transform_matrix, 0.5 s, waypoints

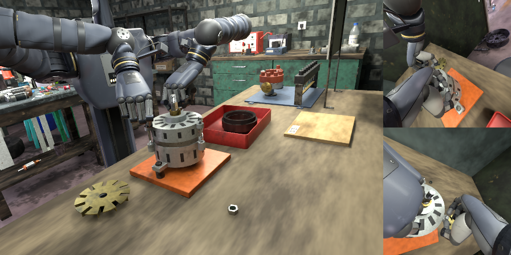R 496 -109 141, 0 0 -100, 96 -29 0, 6, tips 17 32 106, 18 62 108, 6 43 72, -10 41 64, -22 40 58. L 465 15 141, -1 0 -100, 6 100 0, 6, tips 18 -32 106, 18 -62 108, 6 -44 73, -10 -41 63, -22 -39 56. Camera 1002 -344 345, -75 55 -37, 62 78 -9
right matrix: 0.292 0.957 0.004 0.496 0.957 -0.292 0.003 -0.109 0.004 0.003 -1.000 0.141; gripper: 0.006; thumb: 0.017 0.032 0.106; index: 0.018 0.062 0.108; middle: 0.006 0.043 0.072; ring: -0.010 0.041 0.064; little: -0.022 0.040 0.058
left matrix: -0.998 0.058 -0.008 0.465 0.058 0.998 0.001 0.015 0.008 0.001 -1.000 0.141; gripper: 0.006; thumb: 0.018 -0.032 0.106; index: 0.018 -0.062 0.108; middle: 0.006 -0.044 0.073; ring: -0.010 -0.041 0.063; little: -0.022 -0.039 0.056

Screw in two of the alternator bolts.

right matrix: 0.038 0.999 0.002 0.496 0.999 -0.038 0.003 -0.109 0.003 0.002 -1.000 0.142; middle: 0.006 0.044 0.075; ring: -0.010 0.041 0.066; little: -0.021 0.039 0.059
left matrix: -0.981 -0.196 -0.002 0.465 -0.196 0.981 0.004 0.016 0.001 0.005 -1.000 0.141; index: 0.018 -0.062 0.107; middle: 0.006 -0.044 0.074; ring: -0.010 -0.041 0.065; little: -0.021 -0.039 0.060
